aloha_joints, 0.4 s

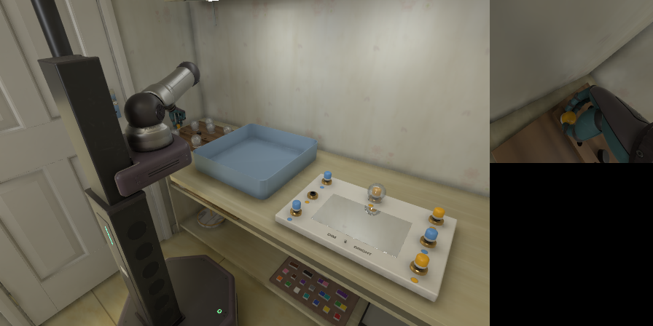R joints -29 83 56 60 74 -49 -102, 508 549 49, 1 0 -100, 89 45 1, 21, tips 15 28 125, 24 64 125, 6 64 126, -10 40 66, -21 39 60. Torso joints 707. Base. Camera -306 -753 606, 63 60 -49, 66 -75 -5
[-0.504, 1.448, 0.978, 1.054, 1.287, -0.859, -1.781, 0.22, 0.015, 0.028, 0.125, 0.024, 0.064, 0.125, 0.006, 0.064, 0.126, -0.010, 0.040, 0.066, -0.021, 0.039, 0.060, 0.707, 0.000, 0.000, 0.000]

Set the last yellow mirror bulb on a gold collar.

[-0.504, 1.449, 0.978, 1.052, 1.288, -0.859, -1.784, 0.04, 0.016, 0.041, 0.121, 0.023, 0.057, 0.124, 0.006, 0.057, 0.123, -0.010, 0.040, 0.064, -0.021, 0.039, 0.058, 0.707, 0.000, 0.000, 0.000]
